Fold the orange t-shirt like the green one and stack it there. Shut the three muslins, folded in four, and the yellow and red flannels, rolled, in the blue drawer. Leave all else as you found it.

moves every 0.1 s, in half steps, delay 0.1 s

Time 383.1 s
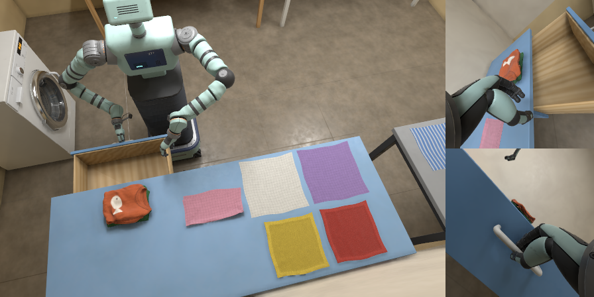C565 R354861427514579441517439423000t513533603i517546605m504545605e286798492 L435807389504600497568500574029t513481604i518439605m504439605e505743452

R494490519
R494492519
R494490519
R494490519
R494490517
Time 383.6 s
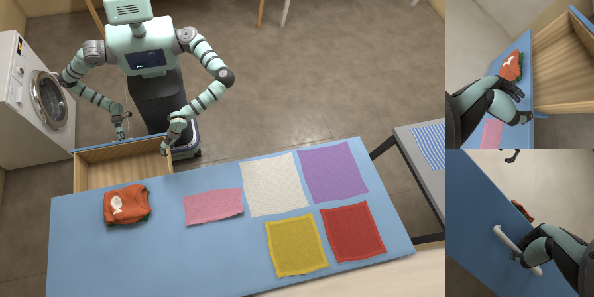C565 R353861430514579440517439423000t513533603i517546605m504545605e286797494 L435807389504600497568500574029t513481604i518439605m504439605e505743452

R494490517
R494490517
R494490519
R494492519
R494490519
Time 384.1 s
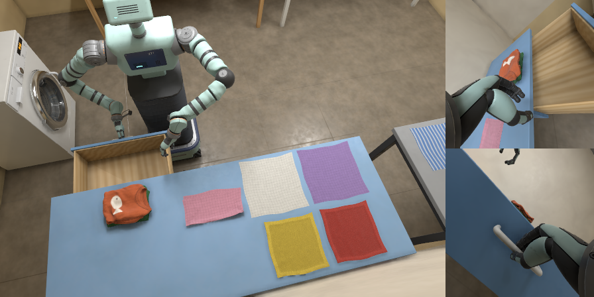C565 R353861433514579440517439423000t513533603i517546605m504545605e285797496 L435807389504600497568500574029t513481604i518439605m504439605e505743452

R494490519
R494492517
R494492517
R494490519
R494490519500498500500
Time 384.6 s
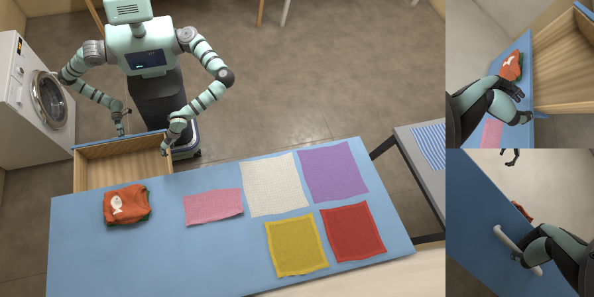C565 R352861436514579440517439423000t513533603i517546605m504545605e285796497 L435807389504600497568500574029t513481604i518439605m504439605e505743452

R494492519
R494492519
R494490519
R494490517
hold
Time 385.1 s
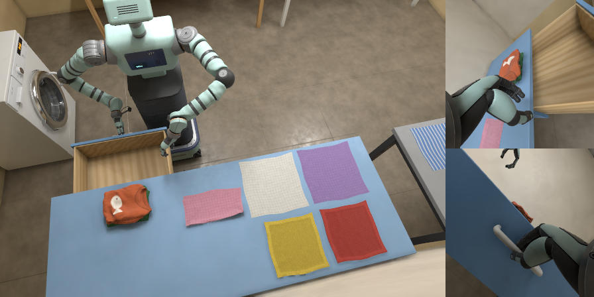C565 R351861439515579441517439423000t514533603i517546605m504545605e284795499 L435807389504600497568500574029t513481604i518439605m504439605e505743452

hold
hold
R496490511
R495490515
R494490517
R494490519
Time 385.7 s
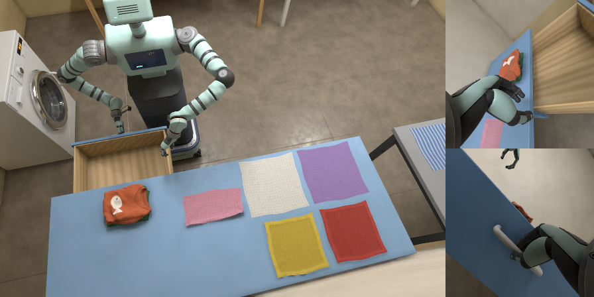C565 R351861441515579441517439423000t514533603i517546605m504545605e284795500 L435807389504600497568500574029t513481604i518439605m504439605e505743452

R494492519
R494492519
R494490519
R494490519
R494492519
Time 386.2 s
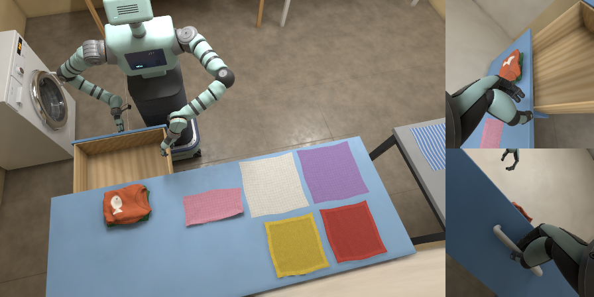C565 R350861444515579441518439423000t514533603i517546605m504545605e283794502 L435807389504600497568500574029t513481604i518439605m504439605e505743452

R494492519
R494490519
R494490517
R494492517
R495492515
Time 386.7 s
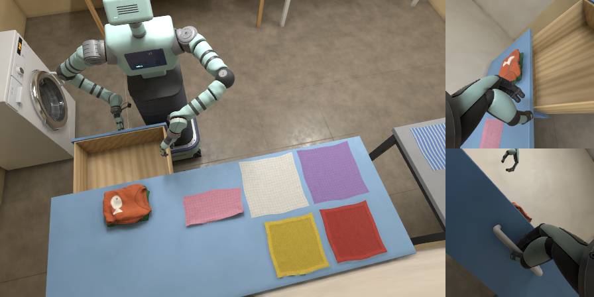C565 R350861447515579441517439423000t514533603i517546605m504545605e283793503 L435807389504600497568500574029t513481604i518439605m504439605e505743452

hold
hold
hold
R500498502
hold
Rt503526486i499479489m500491495
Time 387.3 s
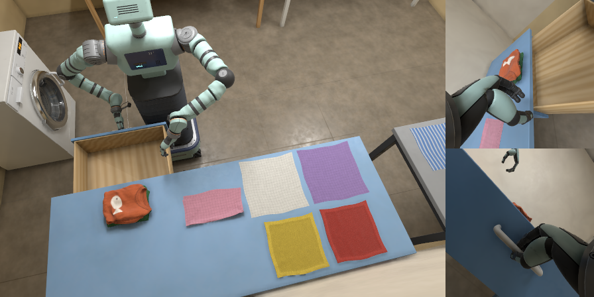C565 R350861447515579440517439423000t514535602i517545605m504543604e283794504 L435807389504600497568500574029t513481604i518439605m504439605e504743452

hold
R502496502
hold
R499494504
hold
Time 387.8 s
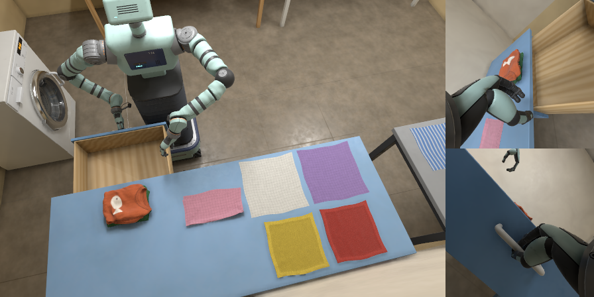C565 R350862447515579440517439423000t513536602i517544604m503541603e284794504 L435807389504600497568500574029t513481604i518439605m504439605e504743452

R502496502
hold
Rt503523486
Rt503524486m501495497
Rt503521488i499482491m501495498
Rt501509495i500493497m501498499
Rt500498500i500502501m499500500
Rt500497500i500503501m500501500
Ri500503500m499502499
Rt500498500i500502500m500502500
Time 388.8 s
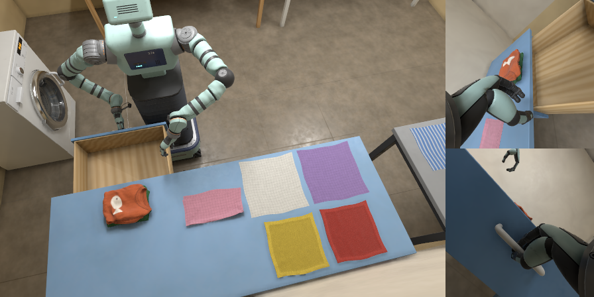C565 R350862447515579440517439423000t513534602i517546605m503542604e284794503 L435807389504600497568500574029t513481604i518439605m504439605e504743452

Rt500497500i500503500m500504500
Rt500489501i500510500m500511500
Rt500488502i500510500m500515500
Rt500491502m501513501
Rm501506501
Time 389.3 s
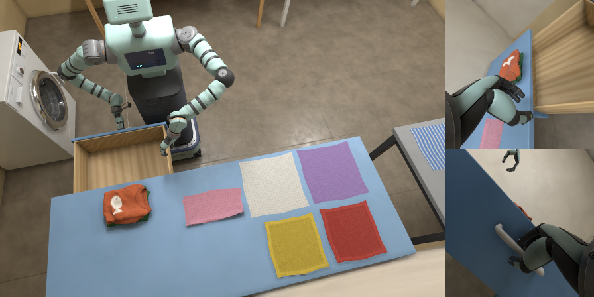C565 R350862447515579440518439423021t513523604i517557605m503557604e284794504 L435807389504600497568500574029t513481604i518439605m504439605e504743452

Rt500498501m501502501
Rm500501501
R498484510m500501501
R493466523m500501501
R489458530
R491458533
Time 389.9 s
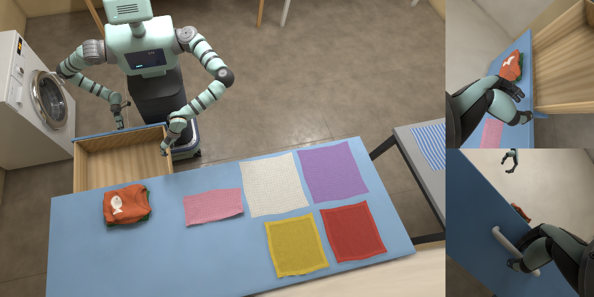C565 R349857450514579440518439423025t513520604i517558605m503559605e281790506 L435807389504600497568500574029t513481604i518439605m504439605e504743452

R495470523m500499500
R500486510
hold
hold
hold
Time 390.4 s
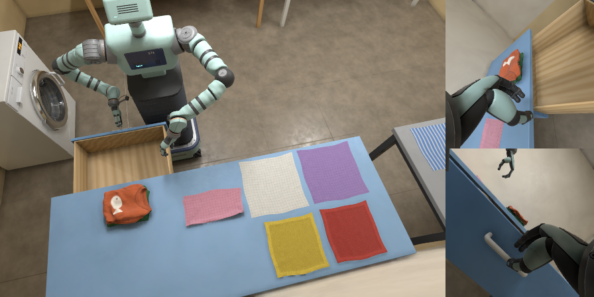C565 R348852454514579440518439423025t513520605i517558605m503558605e279787507 L435807389504600497568500574029t513481604i518439605m504439605e504744452

hold
R490482500500498500500t500499500i500501500m500501500 L496498501500502500500
R478464495500494500500 L492500498500506500500
R468446487502490502500 L485504493498510500500
R461434479502486502500i500501500e460412450 L480506490498512500500
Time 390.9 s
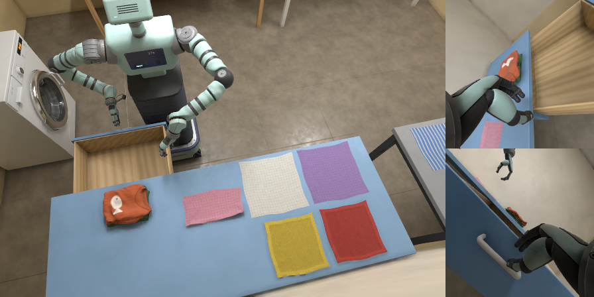C565 R343846452516580442521439423026t513520605i517559605m503559605e274778504 L433808388504600496571500571029t513481604i518439605m504439605e503745451

R474430468506484501500e464404437 L474510488498514500500
R491432455510482502500e480412430 L472510488498516500500
R513446441511486504500e488434432 L475508491498516500500
R527462430515490507500m500501500 L479508491498512500500
R534470426517492508500 L483504492498510500500
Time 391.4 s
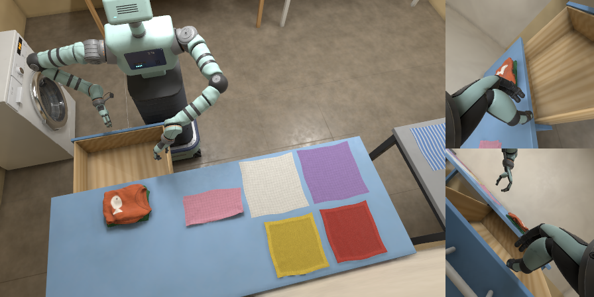C565 R343831438521586453534449421027t513520604i518559605m503559605e269758486 L425811385504600495580500560029t513481604i518439605m504439605e496749447

R538476426517492508500t500499500 L485504495498510500500
R542478427518490510500 L483504494498510500500
R548478430520486512500i500501500 L483504492498510500500
R552478440517482514500 L483506492500512500500
R556482449516478514500 L485506495500510500500
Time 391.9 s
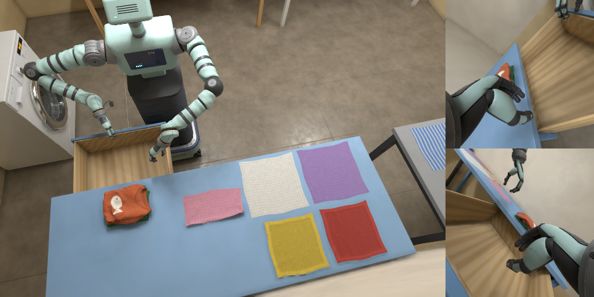C565 R355826419516594471548467419028t513519604i518560605m503560605e273758469 L420813382504600494586500552029t513481604i518439605m504439605e491753445

R558484457514474513500 L485504495498508500500
R559484466512472513500 L487502495498508502500
R557486471510472512500e536494428 L489500496498508500500
R556488475510472512500t500499500m500501500 L490502498498508500500
R554490477508470510500 L490502498498506500500
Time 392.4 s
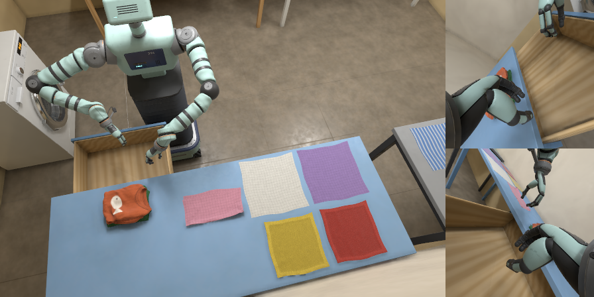C565 R370824409509598485571483431029t512519604i518560605m503560605e282758450 L417815380504600492589500545029t513481604i518439605m504439605e486756443

R554490479508470510500 L491502496500506500500
R551488482506470510500 L488500497500506500500
R550488486504468509500 L490502498498506500500
R547490490502468509500 L488502497498508500500
R543490489499468506500 L486502497498508500500
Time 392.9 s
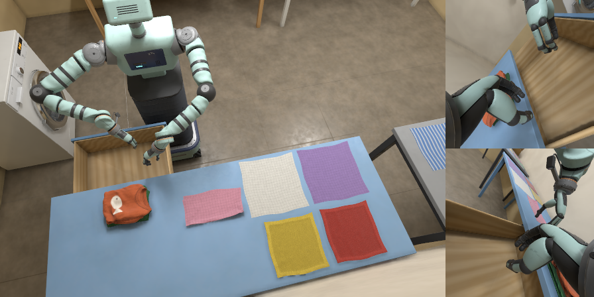C565 R383822404504600492589493455030t512518604i518560605m503561605e294754435 L413816378504600492592500539029t513481604i518439605m504439605e482758442

R539490490499468504500 L487502495498508500500
R537490491499468506500 L489502496500508500500
R537492491499468506500 L488502497500508500500
R534492493499468504500 L488502497498508500500
R531492497497468503500 L490502498498506500500
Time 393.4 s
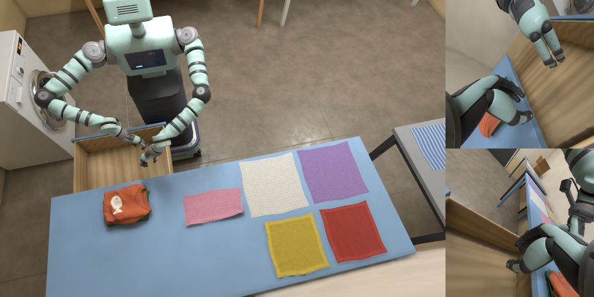C565 R393820401502600492599497484030t512518604i518560605m503561605e305749426 L409818376503600491595500532029t513481604i518439605m504439605e476761441

R529492498497468503500 L491502496498506500500
R525494499497468503500 L490502498500506500500
R524494501496470501500 L490502498500506500500
R520494504496474501500 L492500498
R511494504498482502500e516504493 L496498501498504500500
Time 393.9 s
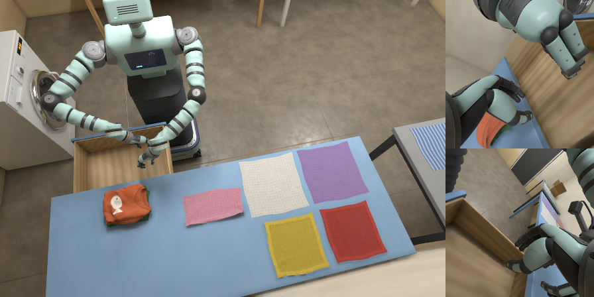C565 R400819400502599490599499513030t512518604i518560605m503561605e312751422 L407819375503600490596500527029t513481604i518439605m504439605e471763441

R505496505500490500500e509500496
hold
hold
L502496502
hold
B501507500
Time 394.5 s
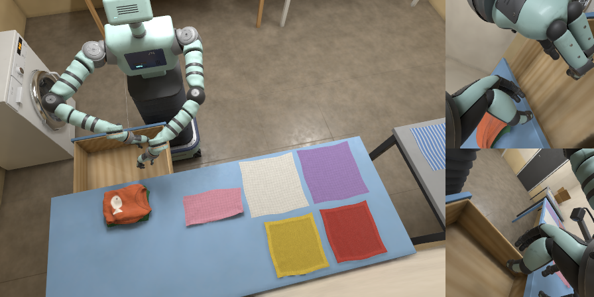C565 R400819400502599490598499517030t512518604i518560605m503561605e313750422 L406819375503599490597500525029t513481604i518439605m504439605e470763441

B502519500
B503531501
B504542501
B506552501
R505496503 B507558501
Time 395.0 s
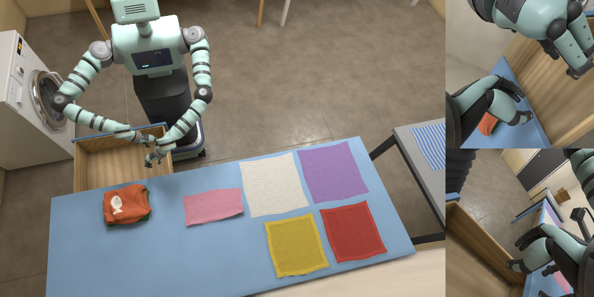C565 R416819402503599490598499517030t512518604i518560605m503561605e332750423 L422819376503599490597500526029t513481604i518439605m504439605e490763443

B507561502
B506562502
L497496503 B506559502
B506553501
B505545501
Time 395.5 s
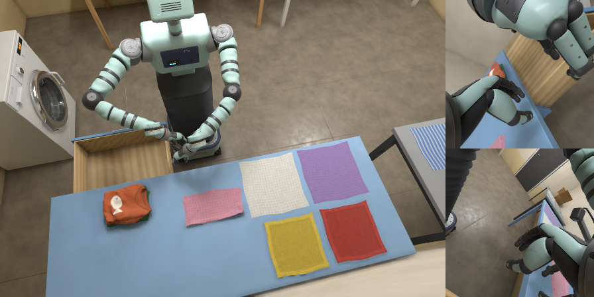C565 R451819406502599490598500518030t512518604i518560605m503561605e365750427 L456819380503599490596500526029t513481604i518439605m504439605e522763447

B504535501
B502522501
B501510500
B505502500
B513501500
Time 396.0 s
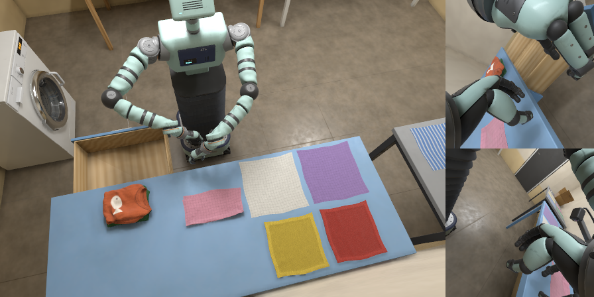C565 R465819407502599490598500518030t512518604i518560605m503561605e376750427 L470819381503599490596500526029t513481604i518439605m504439605e533763448

B523502500
B533504500
B541506501
B548507501
B553507500
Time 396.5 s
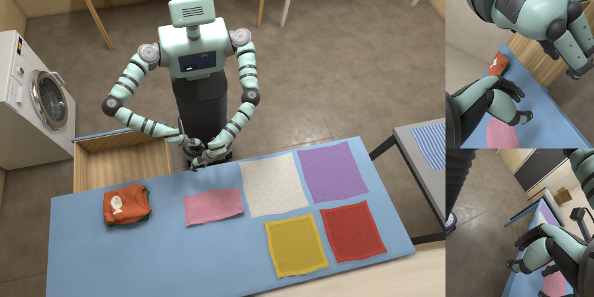C565 R470819391502599490598499518030t512518604i518560605m503561605e383751409 L476820365503599490596500527029t513481604i518439605m504439605e539763430

B556508500
B558508500
B558508500
B556508501
B552507501
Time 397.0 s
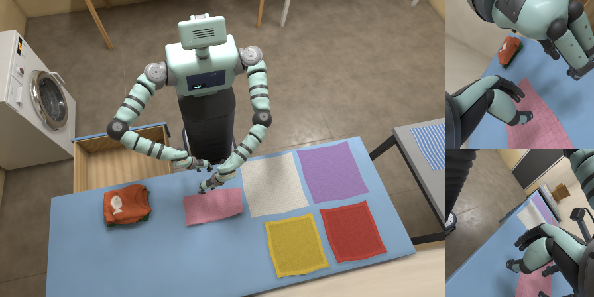C565 R481819361503599490598499518030t512518604i518560605m503561605e394750379 L487820336503599490596500527029t513481604i518439605m504439605e551763400

B547506500
B540505500
B531505500
B522503500
B512502500
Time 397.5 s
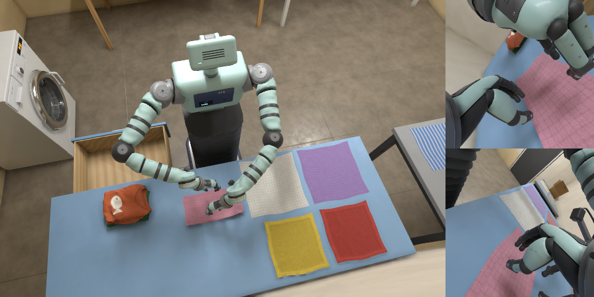C565 R489819340503599490598499519030t512518604i518560605m503561605e401750360 L495820314503599490596500527029t513481604i518439605m504439605e559763381

hold
hold
hold
hold
hold
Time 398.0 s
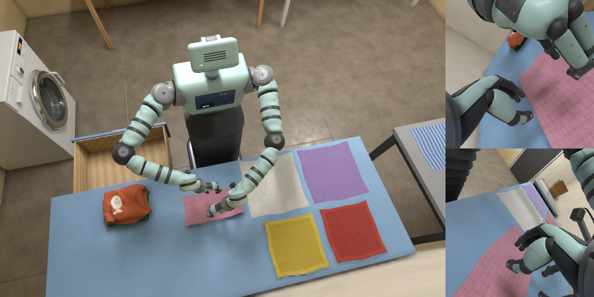C565 R490819340503599490598499519030t512518604i518560605m503561605e402750359 L496819314503599490596500527029t513481604i518439605m504439605e559763381

hold
hold
hold
R501506504 L499504504500502500500
R502518500500498500500 L498516502500504500500
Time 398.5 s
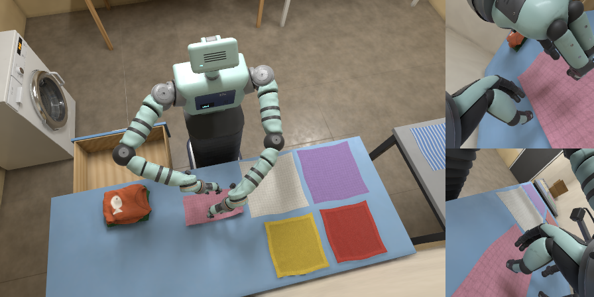C565 R490819339503599490598499519030t512518604i518560605m503561605e402751359 L496820313503599490596500527029t513481604i518439605m504439605e558763381

R500530498 L497528497500506500500
R500538498500498502500 L495536497500506502500
R500542500 L496542501
R503540503 L500540502498502500500
R502532502498500500500 L501530504
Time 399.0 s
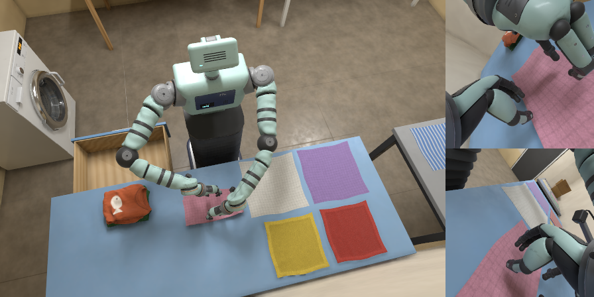C565 R490830338502600490598500520030t512518604i518560605m503561605e404758359 L494830312502599490597500522029t513481604i518439605m504439605e550770382

R502522502 L501520504
L501510504
R502500502
hold
hold
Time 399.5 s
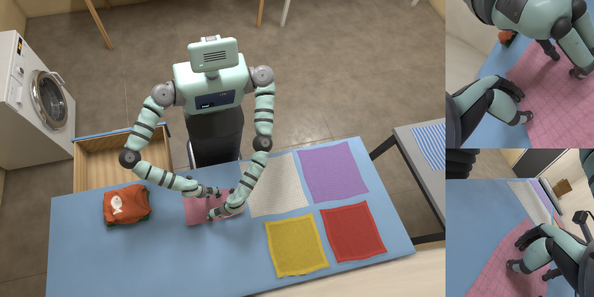C565 R490834338502599490598500520030t512518604i518560605m503561605e405760359 L494834312502599489598500522029t513481604i518439605m504439605e548771383

Li499500501
R502500502i500501500
L503500505
R502502502
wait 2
Ri501502501 L502502502
R500504502t501501500
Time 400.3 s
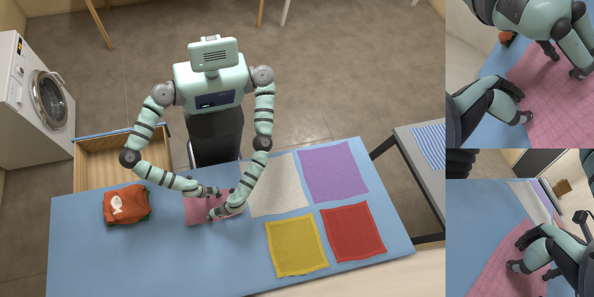C565 R490834338502599489598500520030t512518604i517560605m503561605e405761359 L494834312502599489598500522029t513481604i517440606m504439605e547772383

Rt501503500i501499501m500497500 Lt500498501i501502500m500502500
R500502502t501507499i500497499m500497499 L503502503t501492499i500507498m500503499
Rt502519495i500489497m500493498 Lt502482495i500514496m500507498
Rt503527491i499482495m500491497 Lt502477492i500517495m500509497
R502502502t503524491i499484495m501491497 Lt502481493i500513496
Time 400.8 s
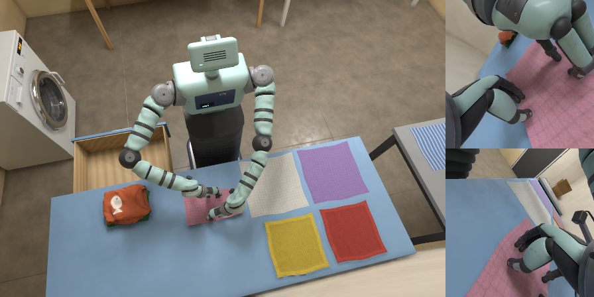C565 R490835338503599490598500520014t513528602i518554604m503556604e405761359 L494835312502599489598500522012t514471602i517449603m504444604e547772383

R502500502t502517493i500487496m501492498 L501498504t501486494i500510497m500506498
R500500502t501510496i500492497m500496499 L501500504t501492498i499507499m500503500
R500502502t501504499i500495499m500499501 Lt500497500i499504500m500501501
Rt500501501i500497500 L503500505t500499500i499502500
Rt500498501i500498500m500500501 Lt500500501i500501500
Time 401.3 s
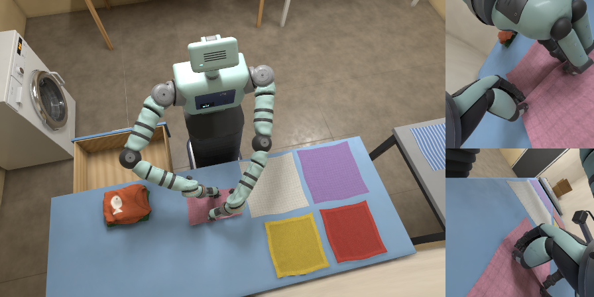C565 R490835338502599489598500520000t514537601i517549603m504550603e405761359 L494835312502599489598500522001t513466601i517453603m504450603e547772383

Rt500497502i500499501 Lt500501501m500500501
R502504502t500496501i500501501m500501501 Lt500503501i500499501
Rt499493503i500503502 Lt499506502i500496502m500499501
Rt500499501i500502501 L503502503t500500501i500498501
Rt501506498i500499499m500498499 Lt501492498i500503499m500502499
Rt501510497i500497499m500497499 Lt501487496i500505498m500504499
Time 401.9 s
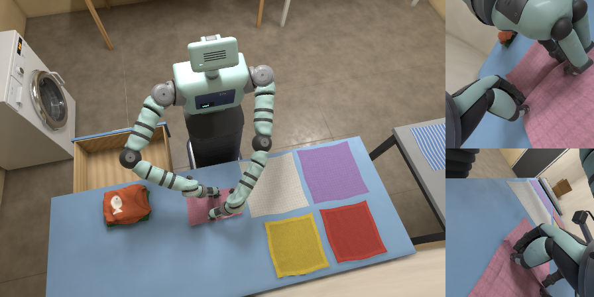C565 R490835338502599489598500520003t513533603i517547604m504550604e405761359 L494835312502599489598500522004t513468603i517453604m504449605e547772383

R500504502t501510497i500496499m500496499 L502504502t502486494i500507497m500505498
Rt502518492i500489496m500494498 Lt503477489i499514494m500508497
Rt504525486i499484493m500491496 L503502503t504475486i499516492m500508496
Rt504526485i499484492m500491496 Lt504474486m501508496
Li502517492m501508496
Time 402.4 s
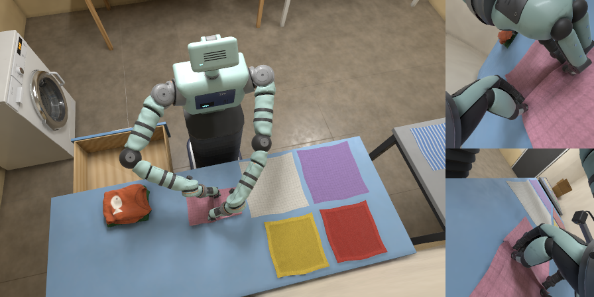C565 R490835338502599489598500520000t514536603i521546603m503548604e405761359 L494835312502599489598500522000t513465603i516453604m503452604e547772383

Ri495486493m501492496 Lt504474485
Rt504525486
hold
R500504502i496485493m500491496
hold
Lt504474485
R500502502i497484492 L503500503
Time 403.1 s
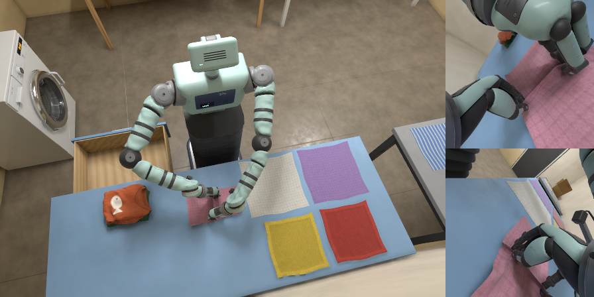C565 R490835338502599489598500520000t512537602i520545604m503547604e405761359 L494835312502599489598500522000t512465603i515453604m504452604e547772383

R500490502t505526485i497484492 L503488503
R502474502 L504472501
R503452505t506525486 L505448505i501518491
R505436507 L506434510500500500500
R506430510 L508428510
